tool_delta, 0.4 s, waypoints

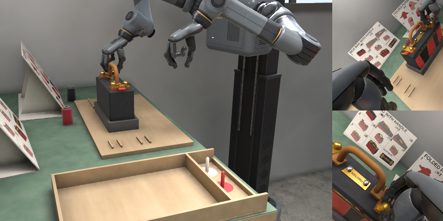R -210 326 1468, 1 100 2, -91 2 -41, 16, tips 16 31 123, 25 64 124, 6 62 124, -13 41 58. L 49 231 1158, 1 100 0, 100 -1 3, 22, tips 17 -27 124, 25 -66 125, 6 -66 125, -13 -41 66. Base. Camera 519, 0 32 95, 100 -1 0

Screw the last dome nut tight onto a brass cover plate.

R499499501500501485487t502513497i499493498m500494498r500499507 L500500500500500500501t500500500i500500499m500500500r500500500 B500500500
